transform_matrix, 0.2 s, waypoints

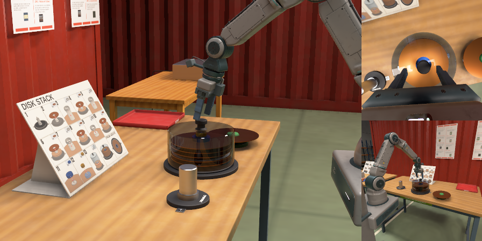R 574 -196 183, 24 -9 -97, -33 -94 0, 76. Base. Camera 443 1352 547, 13 -96 -24, -99 -13 0
matrix: 0.914 -0.328 0.240 0.574 -0.317 -0.945 -0.086 -0.196 0.255 0.002 -0.967 0.183; gripper: 0.076
base: 0.000 0.000 0.000

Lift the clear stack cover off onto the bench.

matrix: 0.912 -0.333 0.240 0.578 -0.321 -0.943 -0.087 -0.203 0.256 0.002 -0.967 0.162; gripper: 0.058
